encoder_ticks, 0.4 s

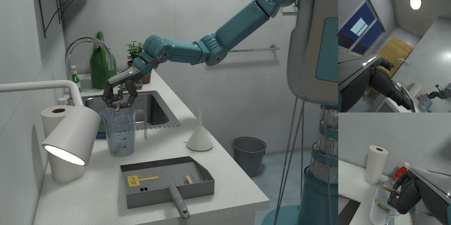R joints 15 45 10 84 19 -62 60, 510 -605 139, 34 7 -94, 46 -88 10, 0, tips 18 35 106, 19 54 108, 7 45 63. L joints 7 40 -44 106 17 20 91, 394 54 187, 8 -100 0, -96 -8 -25, 96, tips 15 12 123, 21 -106 124, 4 -106 125. Torso joints 354. Camera 1185 -70 460, -82 -44 -36, -47 88 -1
2222,2563,2161,3001,2260,1340,2732,0,18,35,106,19,54,108,7,45,63,2127,2504,1547,3258,2242,2280,3078,96,15,12,123,21,-106,124,4,-106,125,354

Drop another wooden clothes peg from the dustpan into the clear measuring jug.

2222,2561,2159,3000,2257,1343,2733,0,19,40,103,20,49,105,7,45,63,2127,2504,1547,3258,2242,2280,3078,96,15,12,123,21,-106,124,4,-106,125,354
